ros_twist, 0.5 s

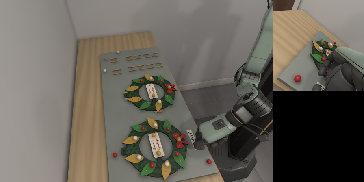R 257 486 923, 3 1 -100, 88 47 3, 13, tips 23 33 129, 23 79 131, 8 52 90, -13 49 79. Base. Camera 410 901 1636, 23 -65 -72, -95 -30 -3

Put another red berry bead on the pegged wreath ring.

twist: {linear: {x: -0.041, y: 0.031, z: -0.020}, angular: {x: 0.00, y: 0.01, z: 0.00}}
gripper: {position: 0.013}
thumb: {thumb_x: 0.000, thumb_y: 0.000, thumb_z: 0.000}
index: {index_x: 0.000, index_y: 0.000, index_z: 0.000}
middle: {middle_x: 0.000, middle_y: 0.000, middle_z: 0.000}
ring: {ring_x: 0.000, ring_y: 0.000, ring_z: 0.000}
cmd_vel: {linear: {x: 0.000, y: 0.000}, angular: {z: 0.000}}
